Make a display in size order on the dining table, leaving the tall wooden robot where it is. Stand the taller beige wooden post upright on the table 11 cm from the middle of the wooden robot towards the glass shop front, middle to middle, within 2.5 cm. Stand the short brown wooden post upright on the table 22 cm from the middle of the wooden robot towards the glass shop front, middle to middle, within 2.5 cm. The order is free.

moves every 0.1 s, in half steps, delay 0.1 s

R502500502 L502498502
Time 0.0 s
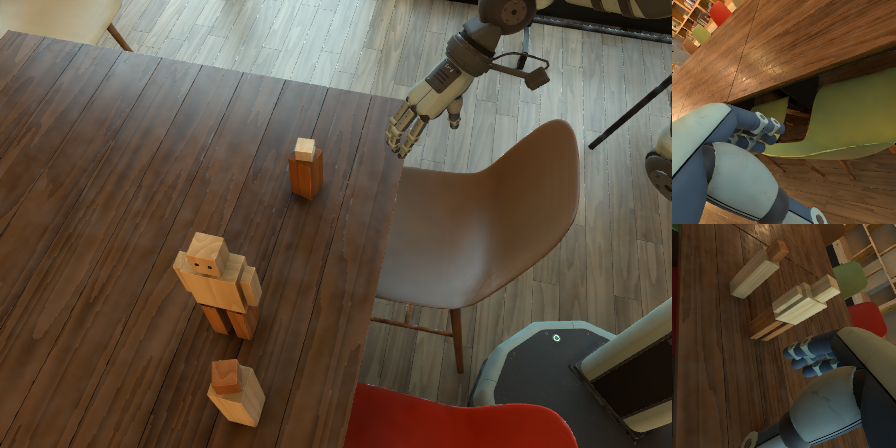C559 R531647377500600499415500448080t513490603i518589604m503590605r489590602e581567351 L577648166500600501585500553081t513510603i518411604m503411605r489410602e661590205

R497504509498502500500
R487514520494508501500
R475524536488514500500
R467534550484520499500
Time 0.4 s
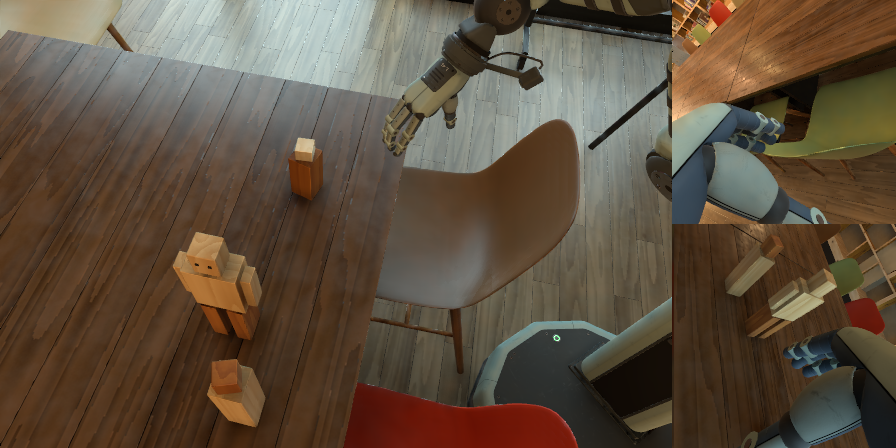C559 R528650380500600495412498452080t513490603i518589604m503590605r489590602e578569356 L577648166500600501585500553081t513510603i518411604m503411605r489410602e661590205

R465540558480526499500
R463540559478528501500
R464538554476530502500
R467536550476530502500
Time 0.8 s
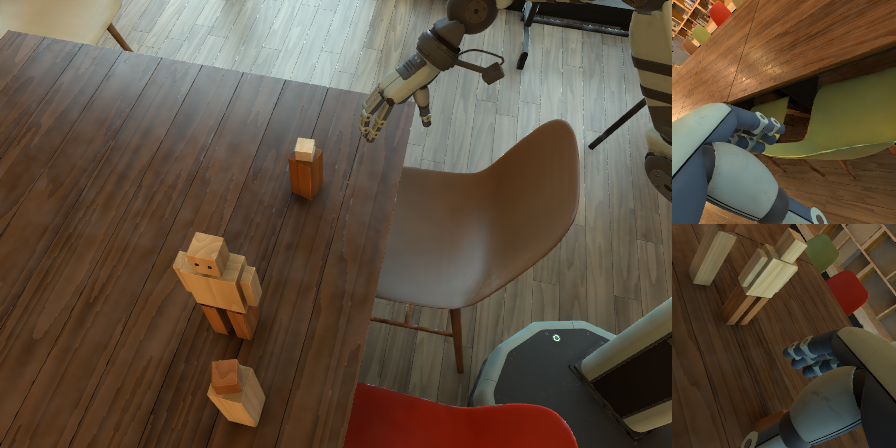C559 R520658391499598479405493471080t513490603i518589604m503590605r489590602e573575373 L577648167500600501585500553081t513510603i518411604m503411605r489410602e661590205

R469536547476530502500
R469534547476530500500e481542558
R471534545476530500500e473548547
R471534545478530501500e479548544 L502500500
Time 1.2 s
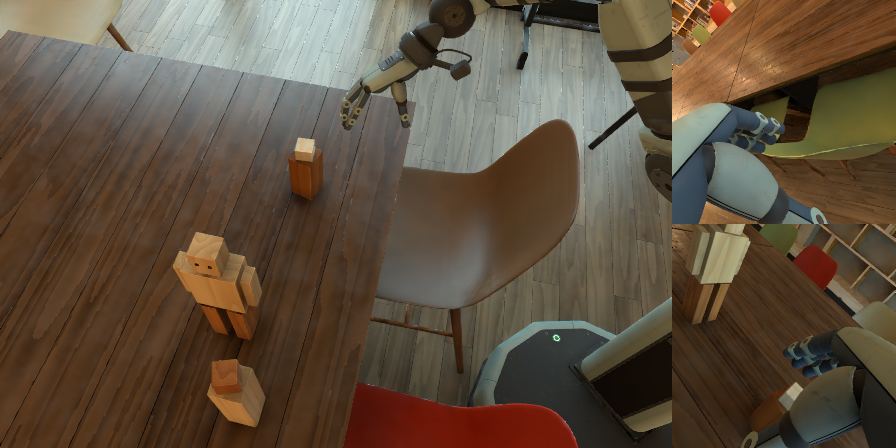C559 R512666401493593463401490494080t513490603i518589604m503590605r489590602e569583386 L577648167500600501585500553081t513510603i518411604m503411605r489410602e661590205

R471536545478530501500e489546546
R473534545476530502500e486550543
R473536545476530500500e486552539
R469538545476530500500
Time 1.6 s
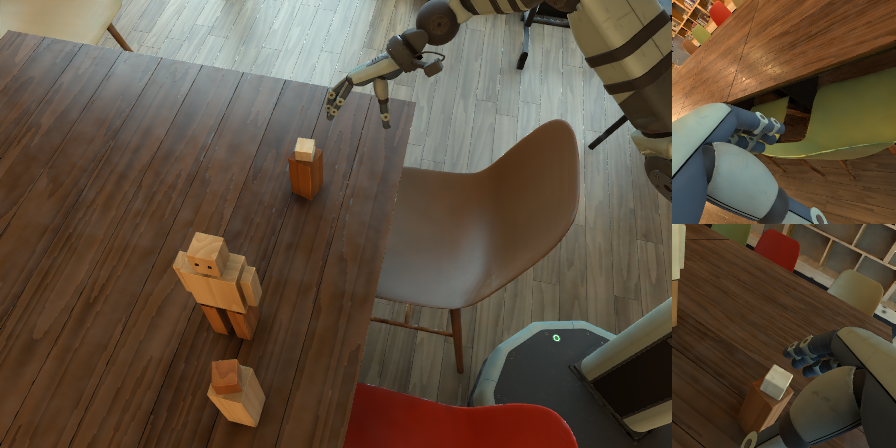C559 R505673410483585450402491518080t513490603i518589604m503590605r489590602e566594395 L577648167500600501585500553081t513510603i518411604m503411605r489410602e661590205

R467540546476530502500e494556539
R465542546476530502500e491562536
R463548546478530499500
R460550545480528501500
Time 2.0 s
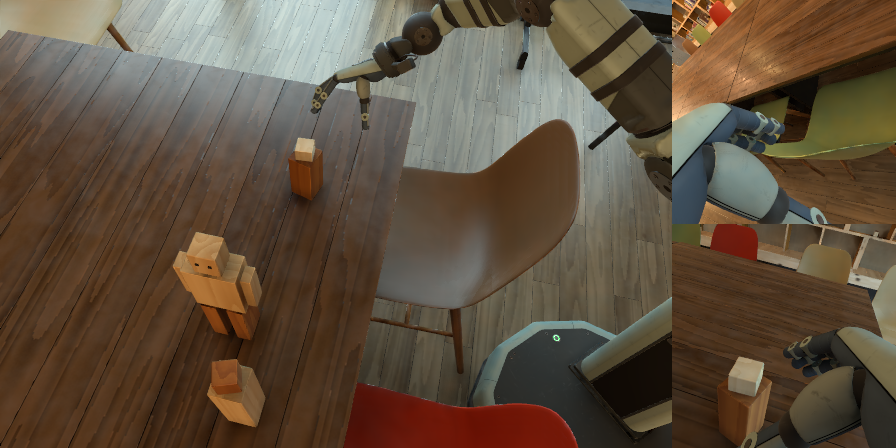C559 R496683419472575441408497540080t513490603i518589604m503590605r489590602e565607404 L577648167500600501585500553081t513510603i518411604m503411605r489410602e661590205

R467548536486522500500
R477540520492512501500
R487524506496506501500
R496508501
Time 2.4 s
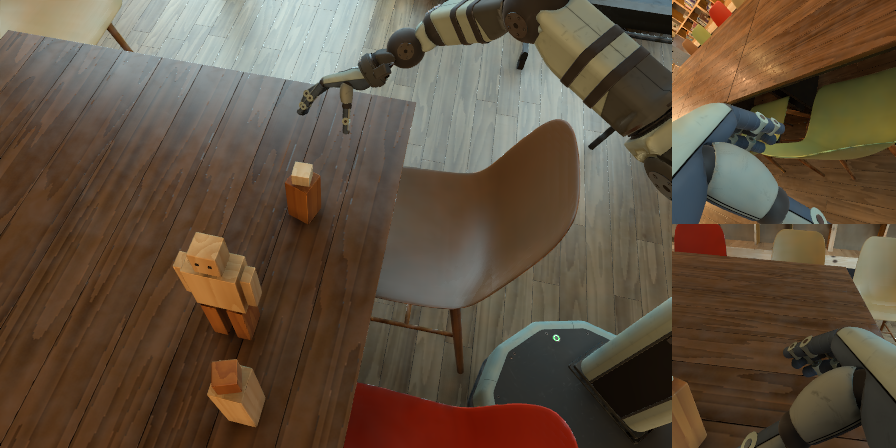C559 R490692424466571438413501549080t513490603i518589604m503590605r489590602e567617409 L577648167500600501585500553081t513510603i518411604m503411605r489410602e661590205

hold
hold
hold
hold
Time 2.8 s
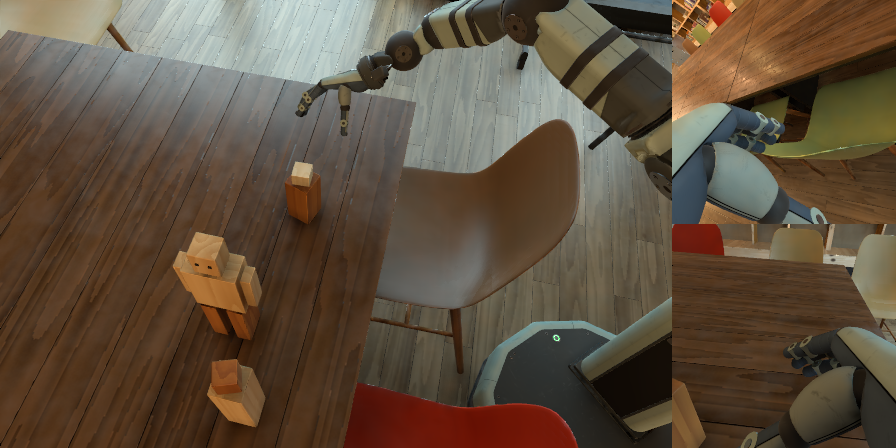C559 R490692424465571438413500549080t513490603i518589604m503590605r489590602e567617409 L577648166500600501585500553081t513510603i518411604m503411605r489410602e661590205

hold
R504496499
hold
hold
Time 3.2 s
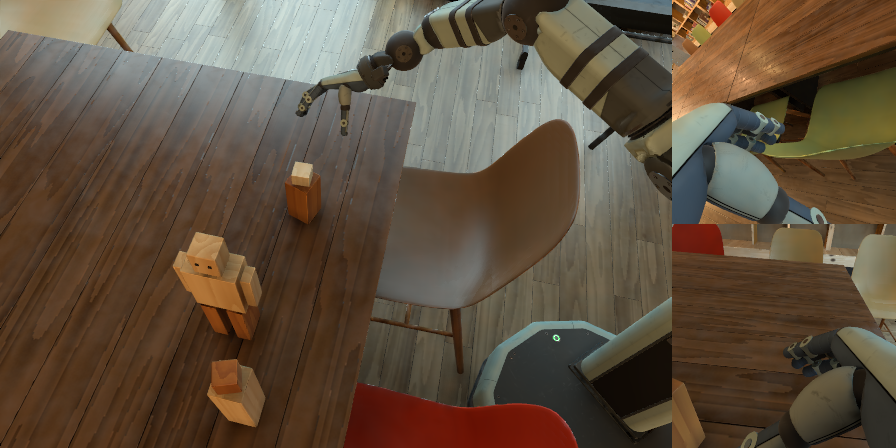C559 R490692424465571438413500549080t513490603i518589604m503590605r489590602e567617409 L577648167500600501585500553081t513510603i518411604m503411605r489410602e661590205

R503498495
R501500484498500502500
R501504469496500503500
R502510449493502505500
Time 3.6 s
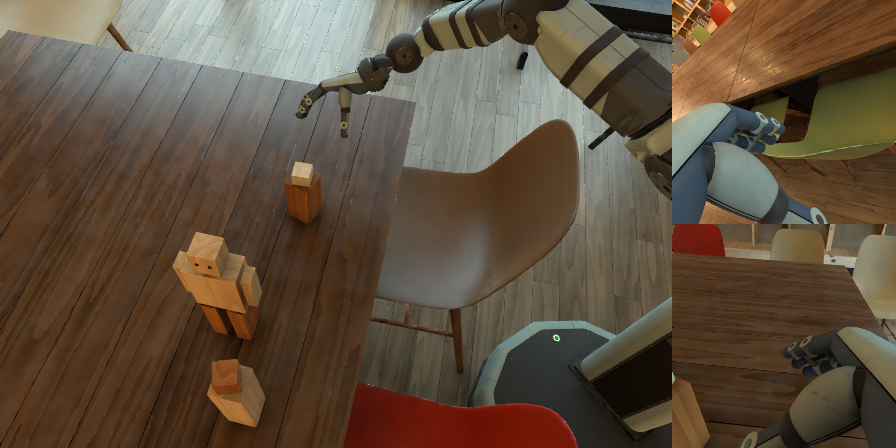C559 R490692421465569437413500549080t513490603i518589604m503590605r489590602e566616408 L577648167500600501585500553081t513510603i518411604m503411605r489410602e661590205

R500516433487504508500
R490524427485504510500
R481530428485504508500
R476532437491502506500
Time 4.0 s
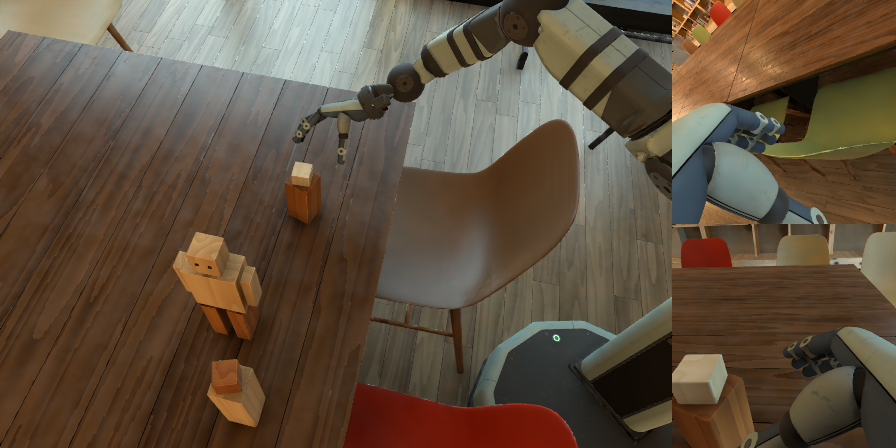C559 R488697406459561432414500552080t513490603i518589604m503590605r489590602e565618408 L577648166500600501585500553081t513510603i518411604m503411605r489410602e661590205

R473528446
R477522459498500502500
R483514470
R489510480500502500500
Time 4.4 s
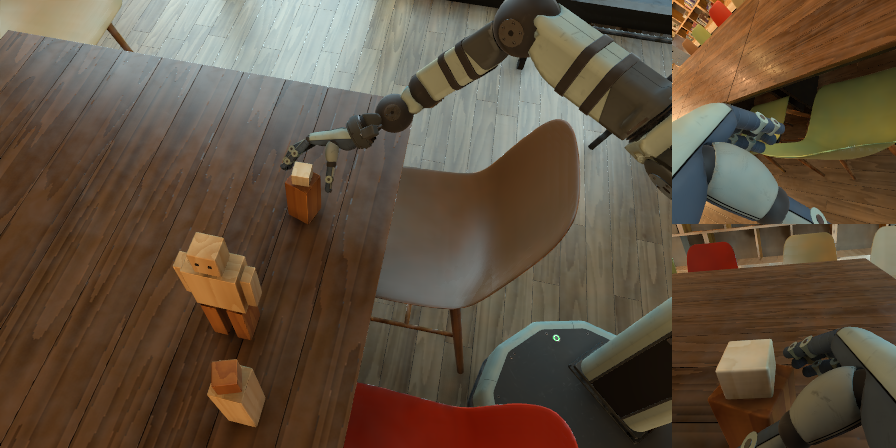C559 R482702397458559431414500552080t513490603i518589604m503590605r489590602e565623409 L577648167500600501585500553081t513510603i518411604m503411605r489410602e661590205

R494506485
R498504490
hold
R502496500
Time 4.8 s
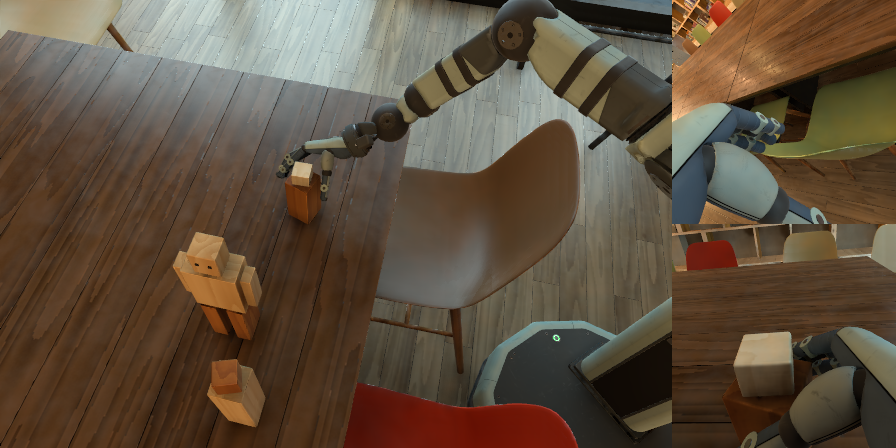C559 R481704394458559431415500552080t513490603i518589604m503590605r489590602e565624409 L577648167500600501585500553081t513510603i518411604m503411605r489410602e661590205

hold
R502496500t500502501i500498501m500498500r500498500
Rt500505501i500495501m500495500r500495500
Rt500504501m500495500
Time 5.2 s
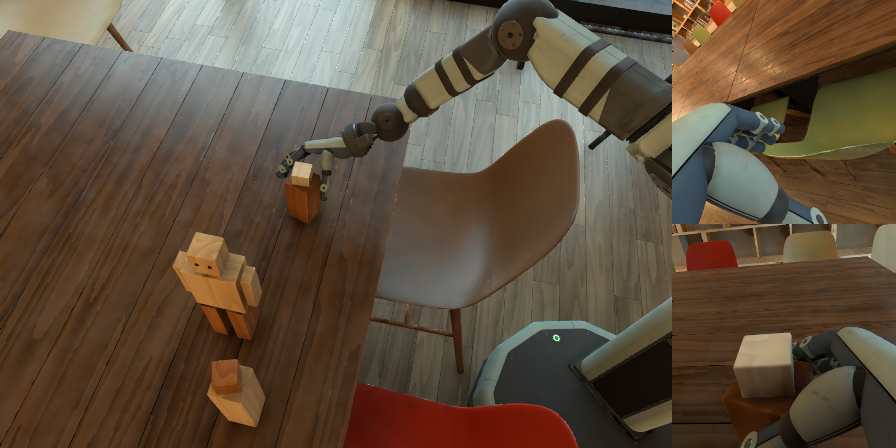C559 R481703394458559431415500552080t513492604i518587605m503588605r490587602e565624409 L577648167500600501585500553081t513510603i518411604m503411605r489410602e661590205

Rt500504500i500495500m500495500r500495500
Rt500506500i500495500m500495500r500495500
Ri500495500m500495500r500495500
Rt500505500i500495500m500495500r500495500
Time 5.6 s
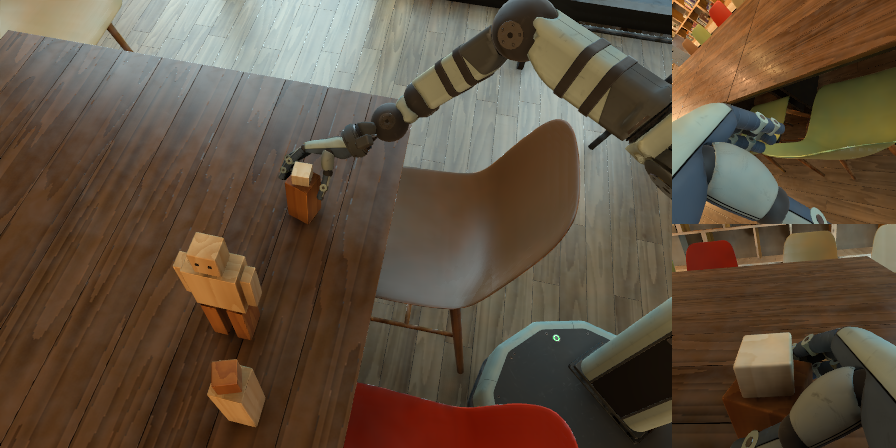C559 R481704394458559431415500552069t513499604i518580605m503581605r490581602e565624409 L577648167500600501585500553081t513510603i518411604m503411605r489410602e661590205

Rt500506500i500495500m500495500r500495500
Rt500506500i500495500m500495500r500495500
Rt500506500i500495500m500495500r500495500
Rt500505500i500495500m500495500r500495500
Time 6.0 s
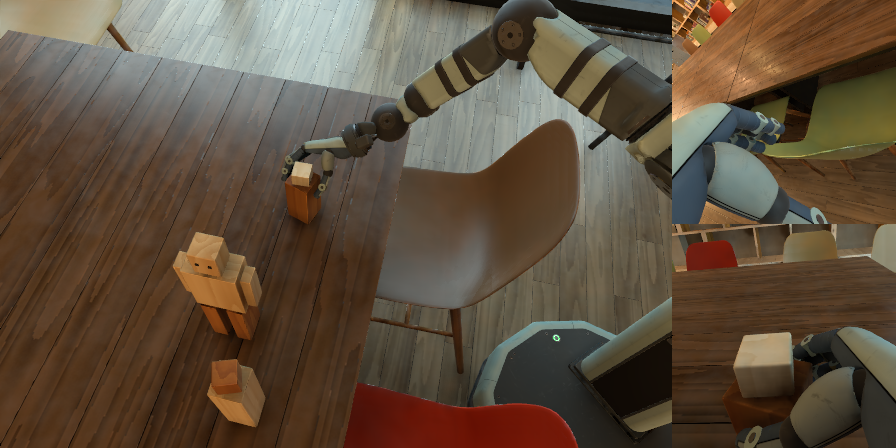C559 R481704394458559431415500552056t513505604i518573605m503575605r490575602e565624409 L577648167500600501585500553081t513510603i518411604m503411605r489410602e661590205

Rt500505500i500495500m500495500r500495500
Rt500505500i500495500m500495500r500495500
Rt499500500i500495500m500495500r500495500
Rt500499500i500499500m500495500r500495500
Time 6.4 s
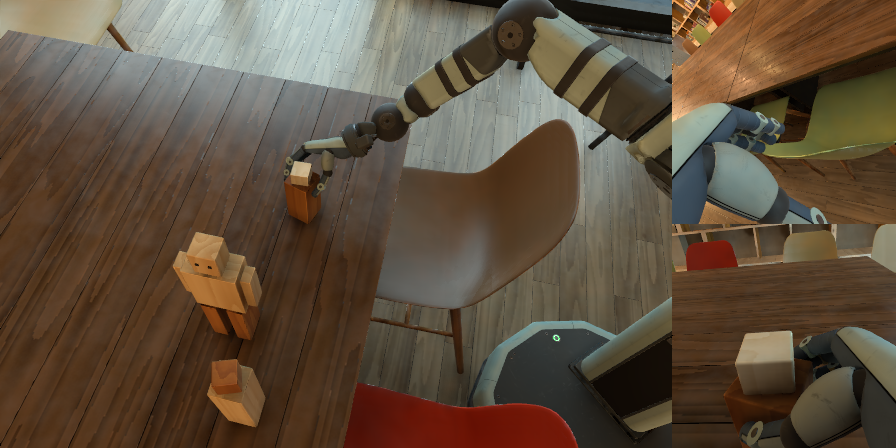C559 R481703394458559431415500552048t513508604i518568605m504569605r490569602e565624409 L577648167500600501585500553081t513510603i518411604m503411605r489410602e661590205

Ri500501500m500495500r500495500
Rt500501500i500499500m499500500r500495500
Rt501517499i500491499m500497499r500499500
Rt502532494i500483497m500494498r500497499
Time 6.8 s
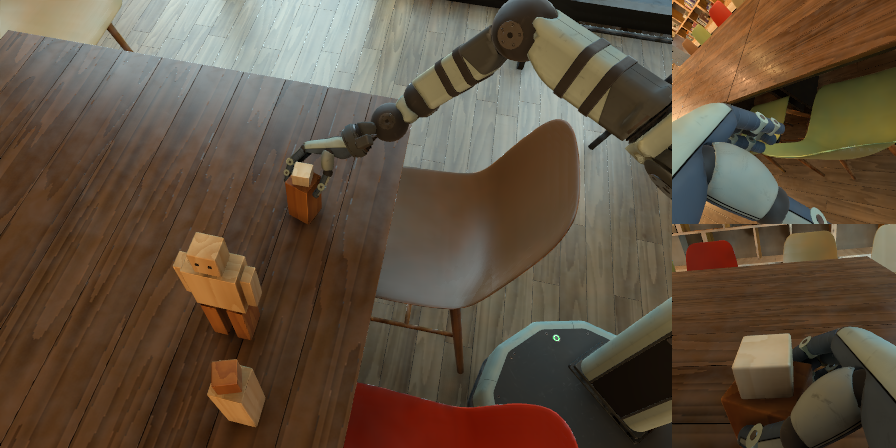C559 R481703394458559431415500552047t513507604i518566605m503567605r490566602e565624409 L577648167500600501585500553081t513510603i518411604m503411605r489410602e661590205

Rt503540489i500479495m501489497r500494499
hold
R502492500t503539488i499477494m500487497
R502484500
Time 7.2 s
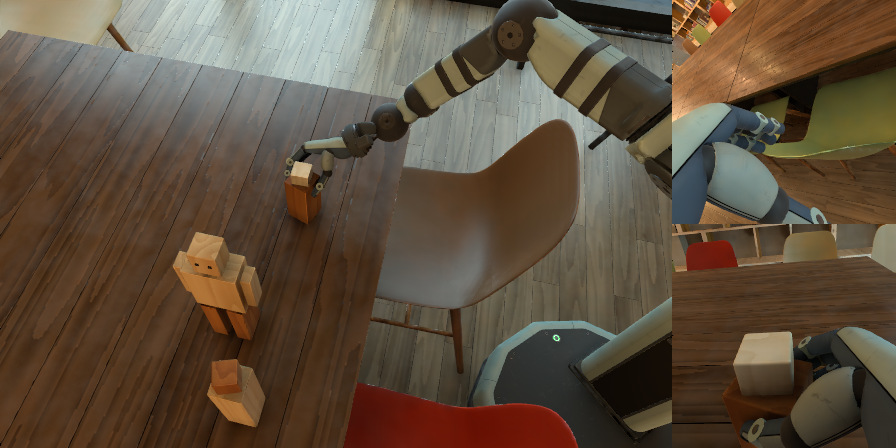C559 R481703394458559431415500552044t513510605i518566605m503566605r489566602e565624409 L577648167500600501585500553081t513510603i518411604m503411605r489410602e661590205

R502472498r501493499
R502464498t502539488
R502464498
R504474499
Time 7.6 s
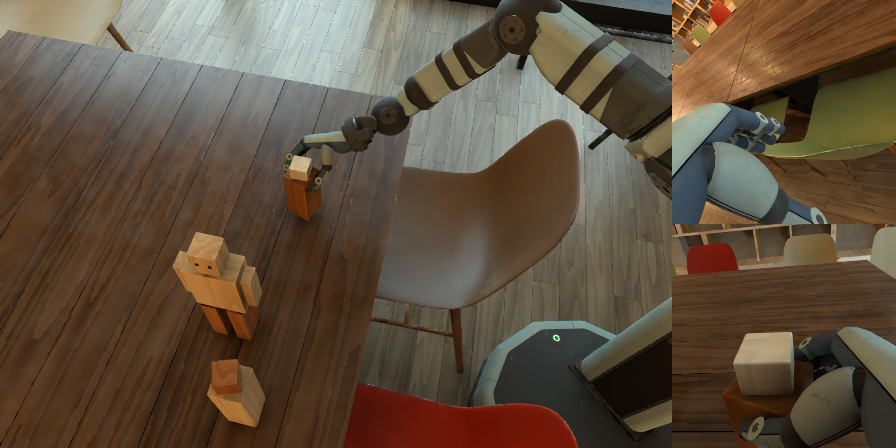C559 R481698394458559431415500552044t514510605i517566605m503566605r490565602e564618407 L577648166500600501585500553081t513510603i518411604m503411605r489410602e661590205

R504484499
hold
hold
hold
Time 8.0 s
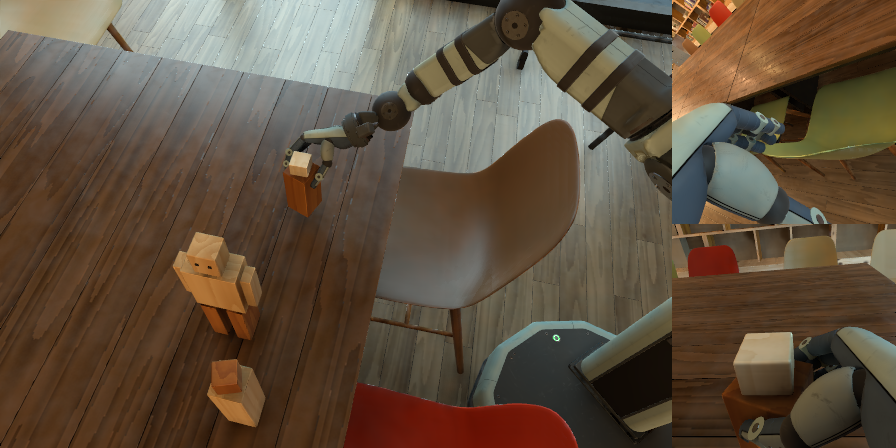C559 R481696394458559431415500552044t514510605i517566605m503566605r490565602e564617406 L577648167500600501585500553081t513510603i518411604m503411605r489410602e661590205

R491498495t501539487m501488497
R476496490500502502500
R459496482500504502500
R446496478502508502500
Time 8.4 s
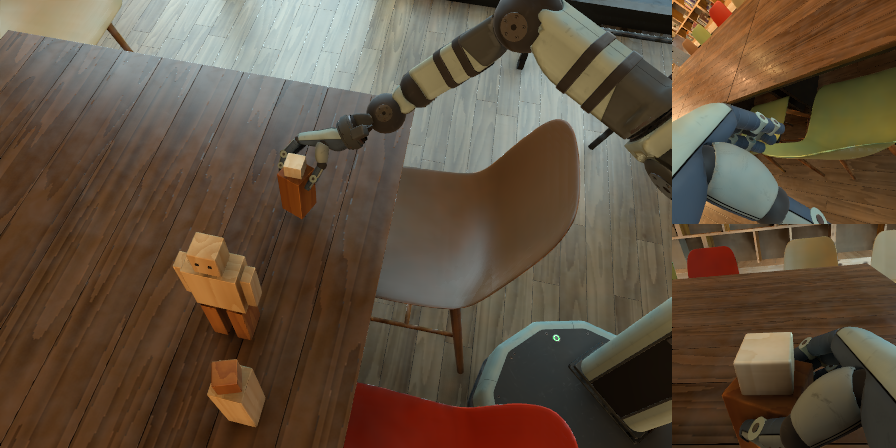C559 R476696392456559432415499553043t514510605i517566605m503566605r490565602e563619406 L577648167500600501585500553081t513510603i518411604m503411605r489410602e661590205

R446498478503508504500
R454502481503508504500
R472514488502506502500t500539488
R489522496
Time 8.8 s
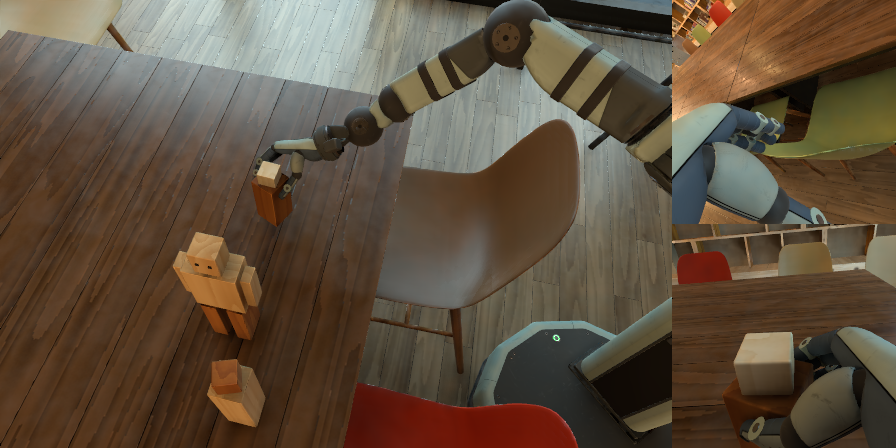C559 R465698388452559435418497557043t514510605i517566605m503566605r490565602e560625405 L577648166500600501585500553081t513510603i518411604m503411605r489410602e661590205

R500524500
R504520499500502502500
R504514499
R504510499
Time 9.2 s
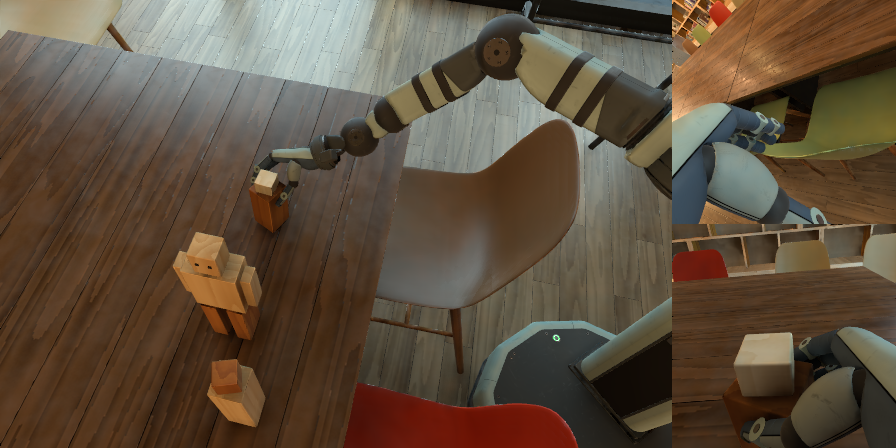C559 R465703388451559436419497558044t513510605i517566605m503566605r490566602e559629404 L577648167500600501585500553081t513510603i518411604m503411605r489410602e661590205

hold
R504500499
hold
hold
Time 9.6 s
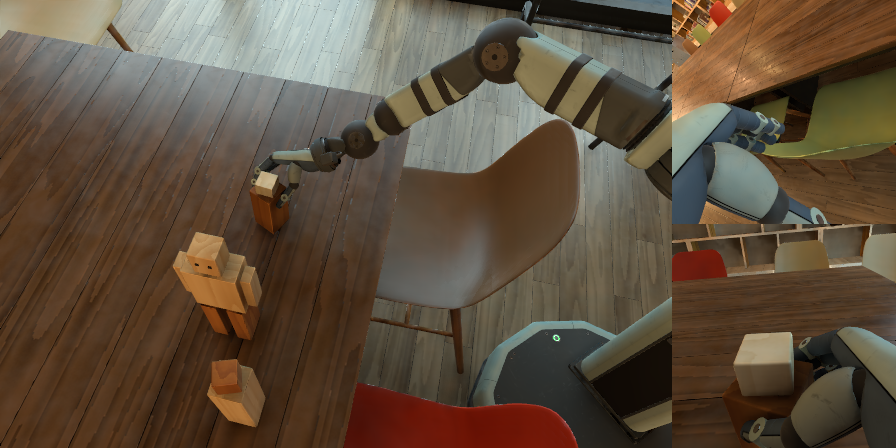C559 R465704388451559436419496558044t513510605i517566605m503566605r490566602e558629403 L577648166500600501585500553081t513510603i518411604m503411605r489410602e661590205

Rt500530493i500483497m500491498r500495499
R502498498t500511499i500494499m500497499r500498500
R502496498t500499500i500501500m500501500r500501500
hold
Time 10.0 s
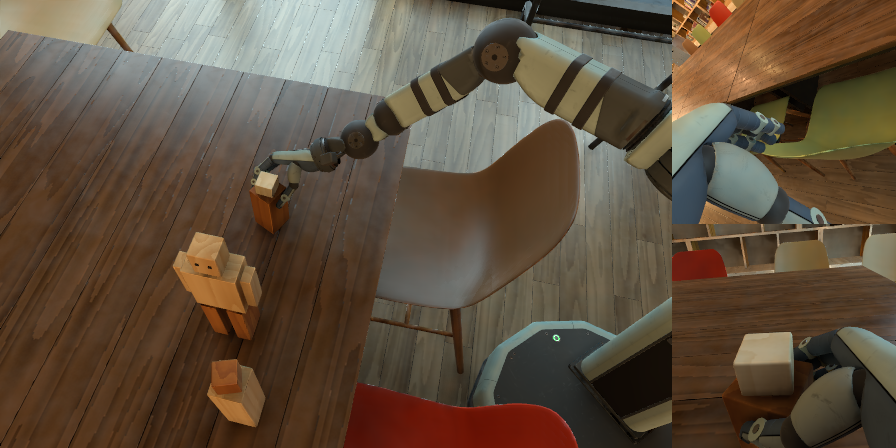C559 R465704388451559436419497558046t513508605i517567605m503567605r490566602e558629403 L577648167500600501585500553081t513510603i518411604m503411605r489410602e661590205

R504494499i500501500m500501500r500501500
Rt499500500i500501500m500501500r500501500
R504494499t500498500i500503500m500503500r500503500
R504492501t500494499i500507500m500506500r500506500
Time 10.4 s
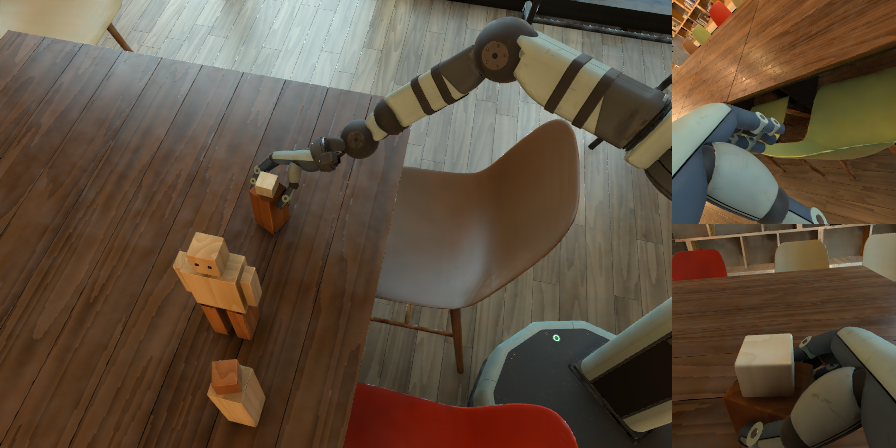C559 R465703388451559436419497558050t513506605i517569605m503569605r490568602e558629403 L577648167500600501585500553081t513510603i518411604m503411605r489410602e661590205

R507490509t500494499i500509500m500509500r500509500
R515486518t500493500i500510500m500510500r500511500
R524480527t500493500i500510500m500511500r500511500e524488525
R532472533t500492500i500508500m500511500r500509500e526478524
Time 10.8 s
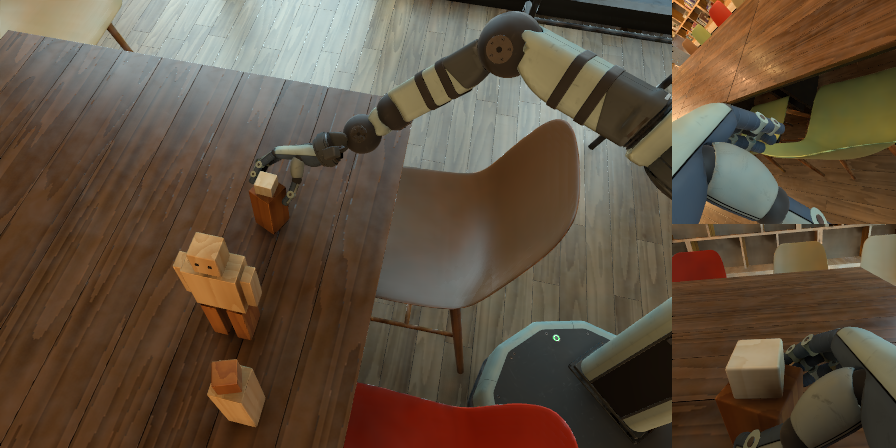C559 R467701391451559436419496558070t513498604i518581605m503580605r489580603e561627407 L577648166500600501585500553081t513510603i518411604m503411605r489410602e661590205

R539462540t500491499i500506499m500509500r500508500
R543452542500502500500i500505499r500507500
R544440519500506500500
R545432489500510500500e495404456
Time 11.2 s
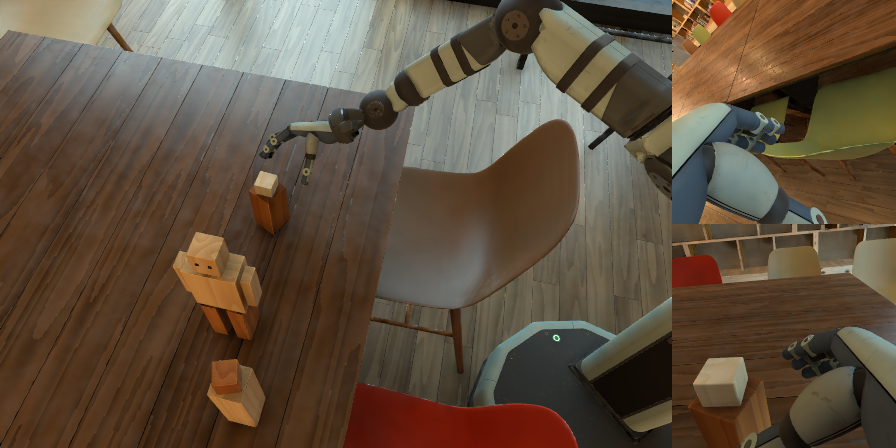C559 R475691399450559437420496560080t513489603i518589604m503589605r489590602e564615406 L577648167500600501585500553081t513510603i518411604m503411605r489410602e661590205

R539430453500516500500e485394428
R533436428498520498500e489400419
R524448409498522498500e498418425
R515456401498522500500e503434431
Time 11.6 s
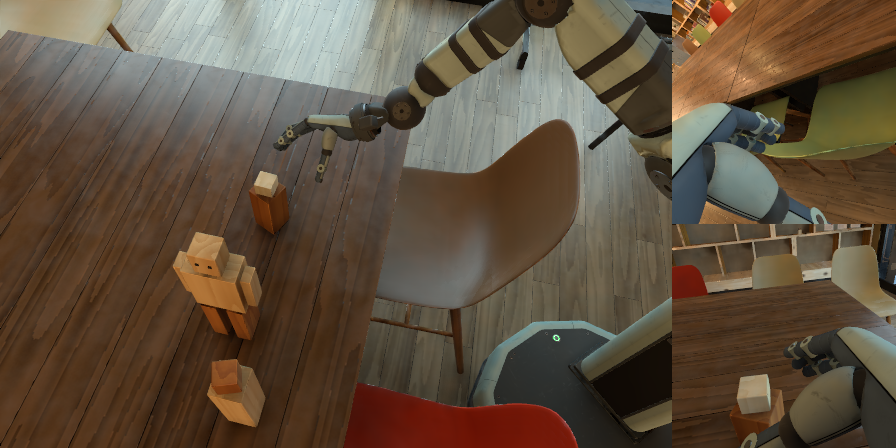C559 R482679386441559444430497571080t513489603i518589604m503589605r489590602e563594391 L577648166500600501585499553081t513510603i518411604m503411605r489410602e661590205

R510464395498522500500
R507470392498524498500
R505476390498526498500
R503476390498526498500e473486393
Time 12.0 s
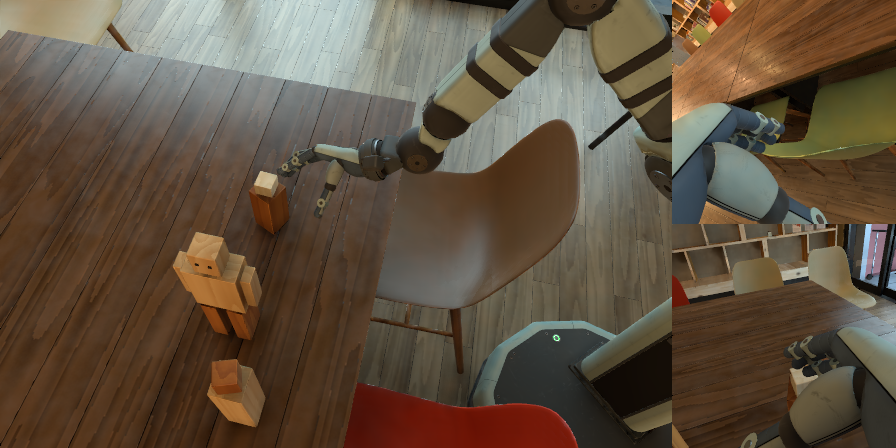C559 R484672365433559455443498582080t513489603i518589604m503589605r489590603e562585376 L577648166500600501585500553081t513510603i518411604m503411605r489410602e661590205

R503478390498526500500e472496373
R505480390498528500500e479506364
R505482392498528498500e489514366
R505480392498528498500
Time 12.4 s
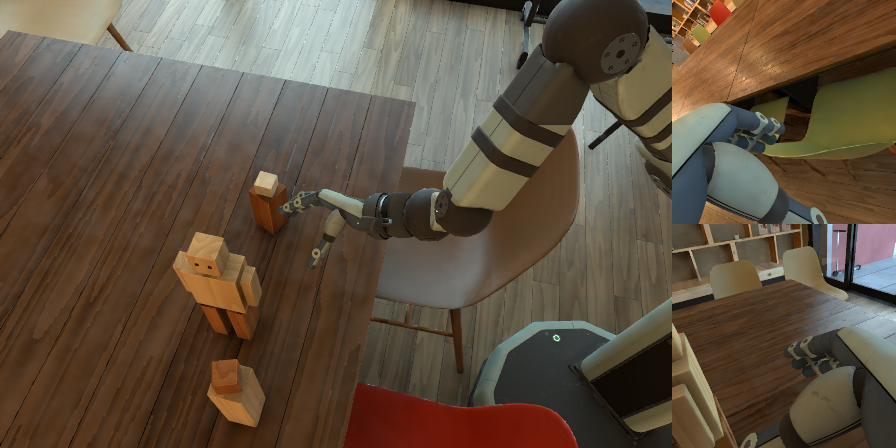C559 R484668342426559468459499591080t513489603i518589604m503589605r489590603e559585350 L577648166500600501585499553081t513510603i518411604m503411605r489410602e661590205

R504482394498526500500
R502484394498524500500
R500486395500522500500
R497490393500522498500
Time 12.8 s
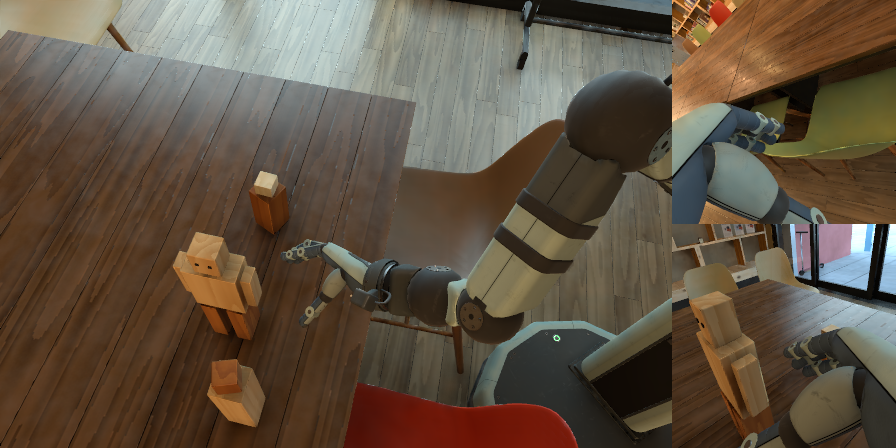C559 R484665320421559481476499597080t513489603i518589604m503589605r489590603e561590327 L577648166500600501585500553081t513510603i518411604m503411605r489410602e661590205

R492494400498518498500
R488500409498514500500e521566412
R483508434500510500500e519564428
R481512458
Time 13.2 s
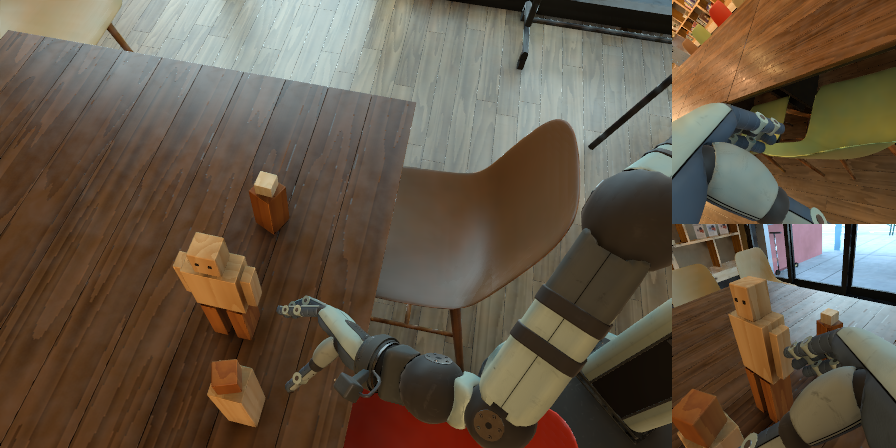C559 R481665300420559490488500599080t513489603i518589604m503589605r489590603e565603309 L577648166500600501585500553081t513510603i518411604m503411605r489410602e661590205

R485510484
hold
hold
hold
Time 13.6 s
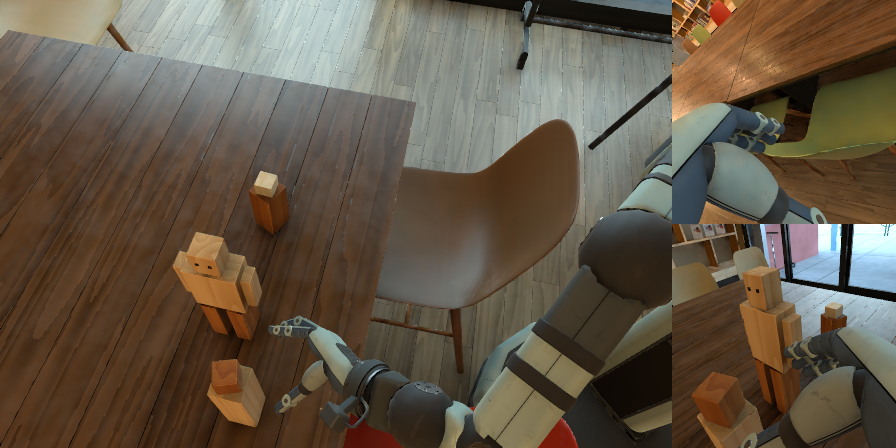C559 R479666298420559490488500599080t513489603i518589604m503589605r489590603e565606307 L577648166500600501585500553081t513510603i518411604m503411605r489410602e661590205

hold
hold
R499500504
R497500509
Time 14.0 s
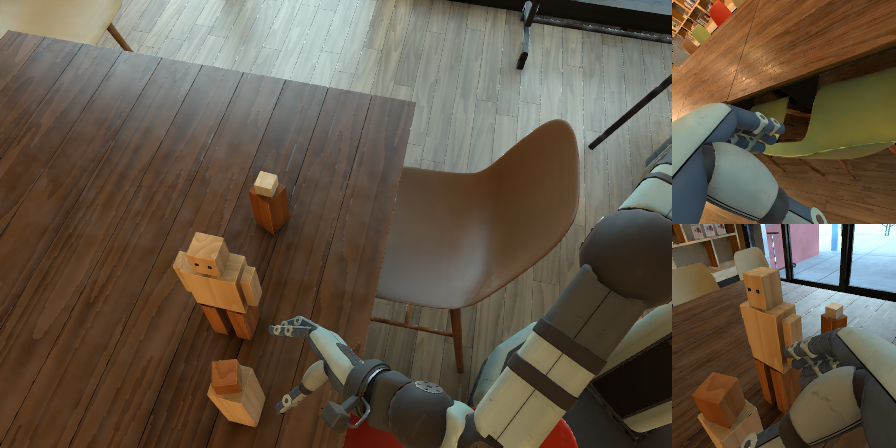C559 R479666298420559490488500599080t513489603i518589604m503589605r489590603e565606307 L577648166500600501585500553081t513510603i518411604m503411605r489410602e661590205

hold
hold
hold
R491504506
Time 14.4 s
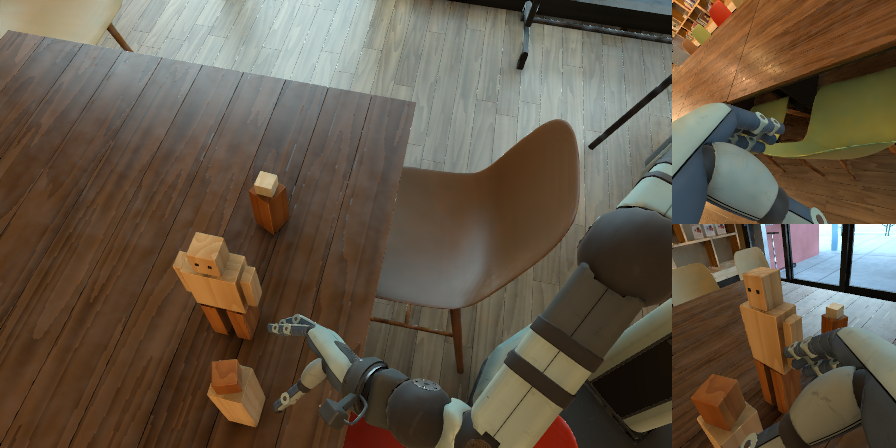C559 R479667298420559490488500599080t513489603i518589604m503589605r489590603e565606307 L577648166500600501585500553081t513510603i518411604m503411605r489410602e661590205

R479512509
R463522510498500500500
R451528508
R448528504
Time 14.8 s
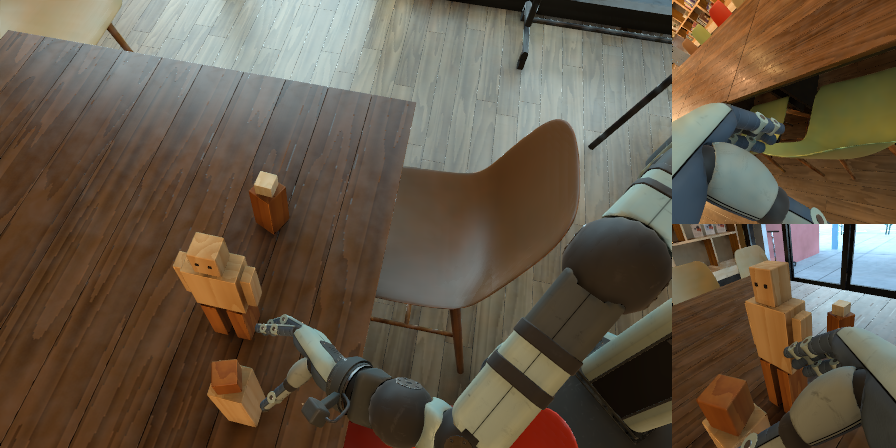C559 R471671299420559490488501599080t513489603i518589604m503589605r489590603e561614307 L577648166500600501585500553081t513510603i518411604m503411605r489410602e661590205

R454524503
R466516501
R476510502
R482508501
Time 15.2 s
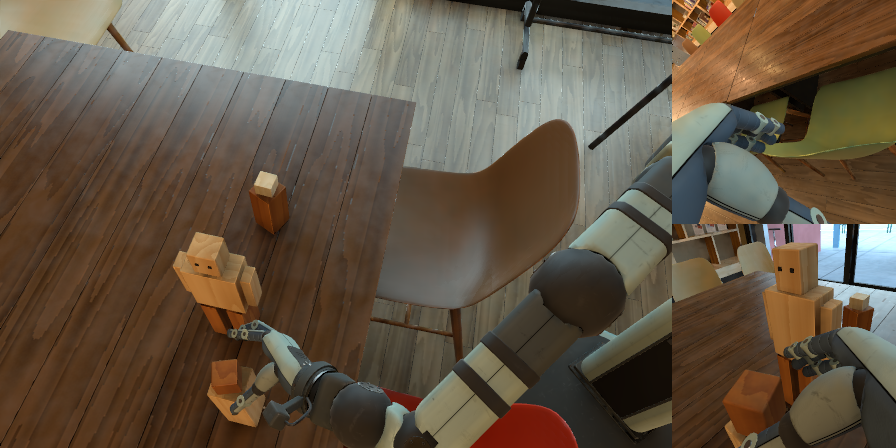C559 R463675299420559490488501599080t513489603i518589604m503589605r489590603e559627307 L577648166500600501585500553081t513510603i518411604m503411605r489410602e661590205

R486508502
R494504503
hold
hold
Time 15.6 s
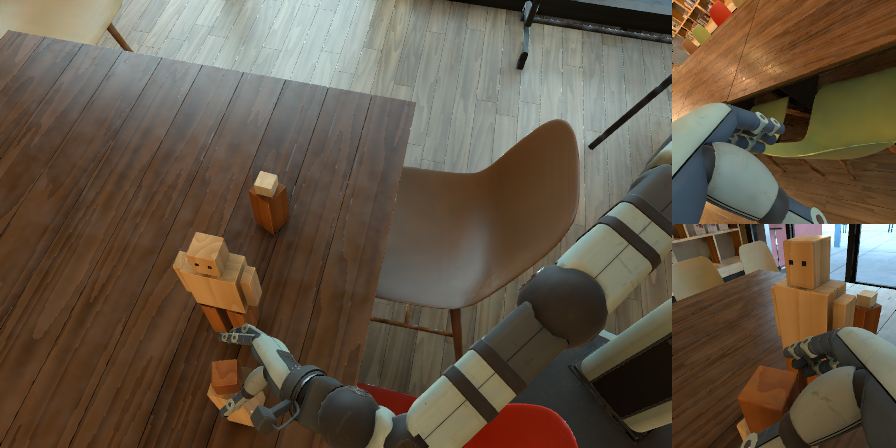C559 R461676298420559490488501599080t513489603i518589604m503589605r489590603e559634307 L577648166500600501585500553081t513510603i518411604m503411605r489410602e661590205

hold
hold
hold
R505498507
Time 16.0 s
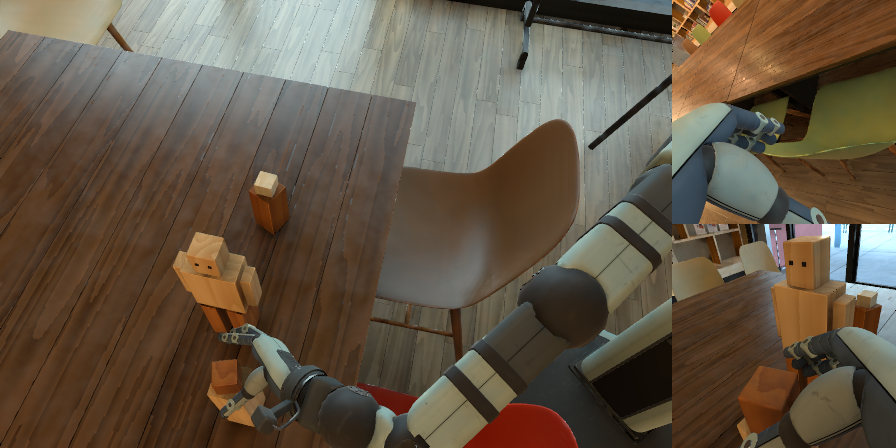C559 R461676298420559490488501599080t513489603i518589604m503589605r489590603e559634307 L577648166500600501585500553081t513510603i518411604m503411605r489410602e661590205

hold
hold
hold
Rt500503501i500497501m500497500r500497500
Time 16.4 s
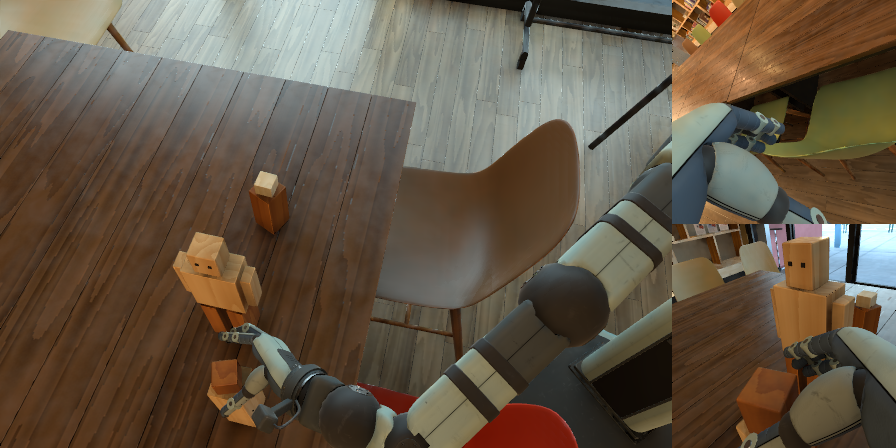C559 R461676299420559490488501599080t513489603i518589604m503589605r489590603e559633307 L577648166500600501585500553081t513510603i518411604m503411605r489410602e661590205

Rt500505501i500495501m500495500r500495500
R505498505
Rt500504500i500495500m500495500r500496500
Rt500506500i500495500m500495500r500496500
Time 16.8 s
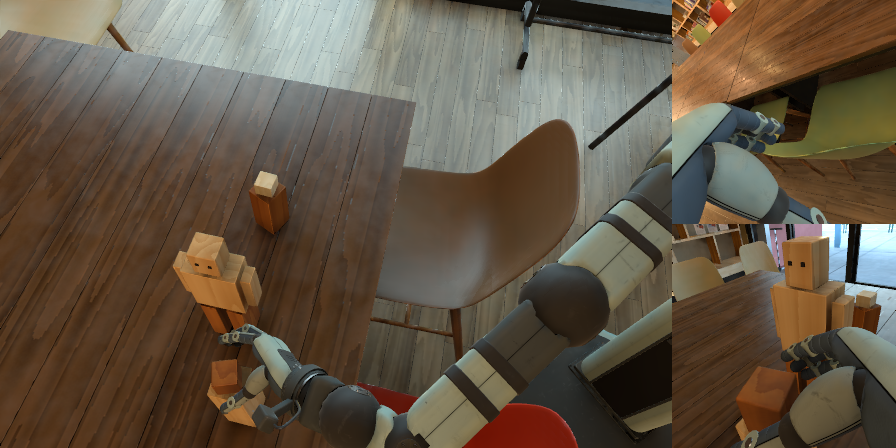C559 R461676298420559490488501599076t513495604i517583605m503584605r489585603e559632307 L577648166500600501585500553081t513510603i518411604m503411605r489410602e661590205

Rt500506500i500495500m500495500
Rt500506500i500495500m500495500r500496500
Rt500506500i500495500m500495500r500496500
Rt500506500i500495500m500495500r500496500
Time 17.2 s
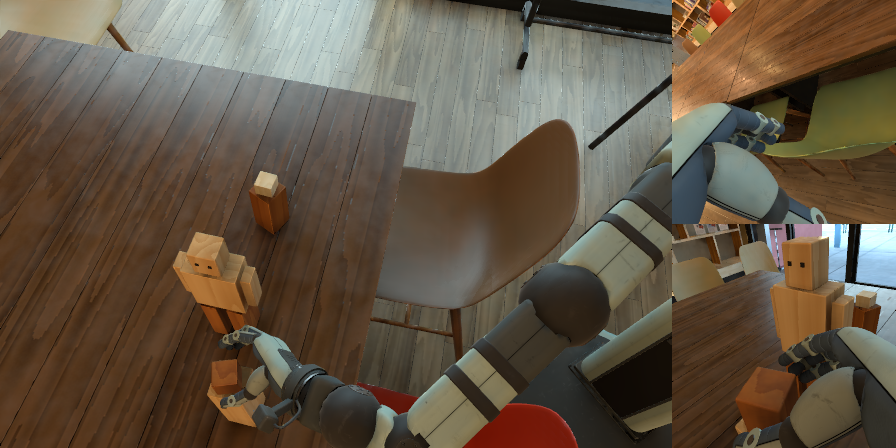C559 R461676299420559490488501599062t513502604i517577605m503577605r490580603e559632307 L577648166500600501585500553081t513510603i518411604m503411605r489410602e661590205

Rt500506500i500495500m500495500r500496500
Rt500506500i500495500m500495500r500496500
Rt500505500i500495500m500495500r500496500
Rt500505500i500495500m500495500r500496500
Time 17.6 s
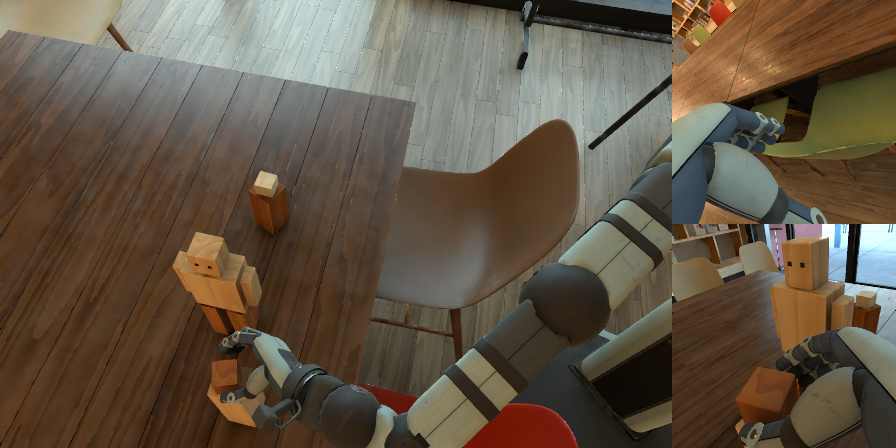C559 R461676299420559490488501599049t513509604i517570605m503571605r490575602e559632307 L577648166500600501585500553081t513510603i518411604m503411605r489410602e661590205

Rt500505500i500495500m500495500r500496500
Ri500495500m500495500r500496500
Rt500504500i500495500m500495500r500495500
Ri500495500m500495500r500495500
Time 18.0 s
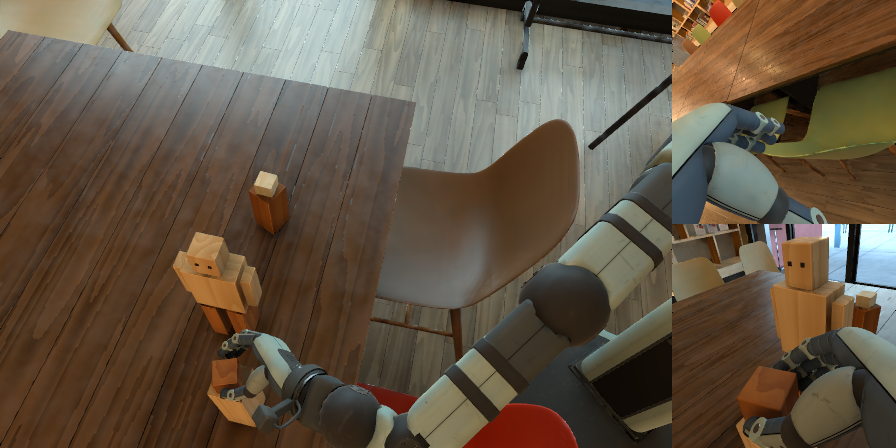C559 R461676298420559490488501599039t513513604i517564605m503565605r490570602e559632307 L577648166500600501585500553081t513510603i518411604m503411605r489410602e661590205

Rt500504500i500495500m500495500r500495500
Rt500504500i500495500m500495500r500495500
Ri500495500m500495500r500495500
Rt500499500i501500500m500495500r500494500
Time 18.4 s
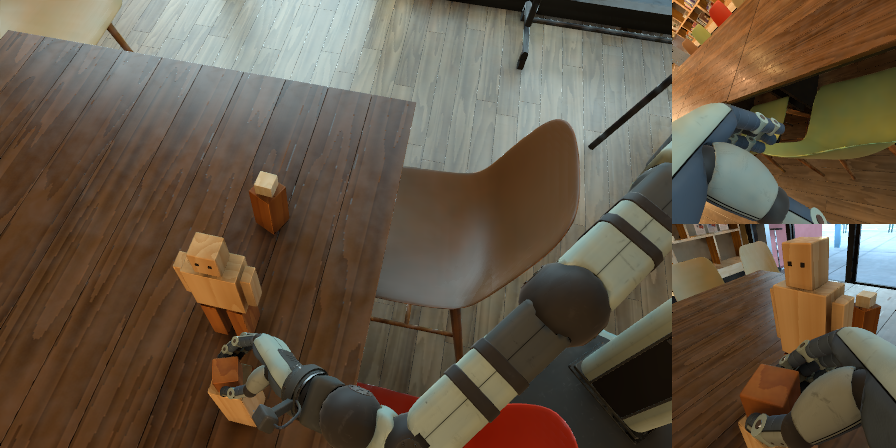C559 R461676298420559490488501599031t513515605i517559605m503560605r490564603e559632307 L577648166500600501585500553081t513510603i518411604m503411605r489410602e661590205

Rt500506499i500497499m500499499r500493500
Rt501521495i500490497m500496498r500492500
Rt503534488i499482494m501492496
Rt504537485i499480493m501490496r500493498
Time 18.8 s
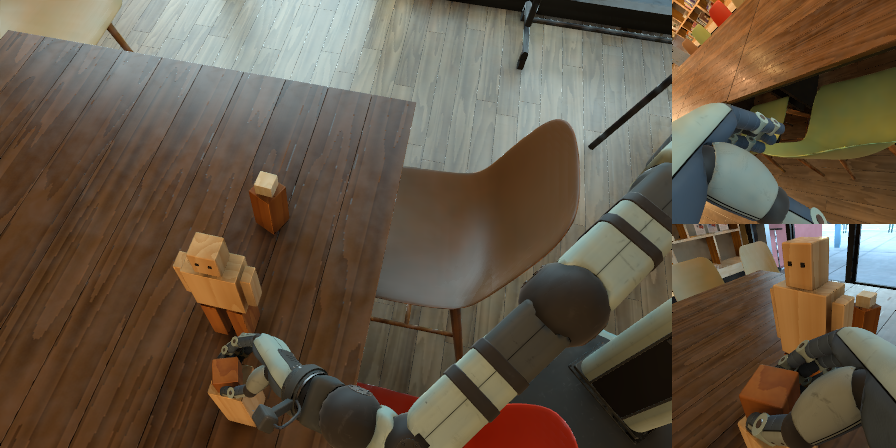C559 R461676299420559490488501599029t513517604i518558605m503559605r489559603e559632307 L577648166500600501585500553081t513510603i518411604m503411605r489410602e661590205

Ri499479493m501489496r500491497
R503496506
R503490506r501493498
R505480505t504536485
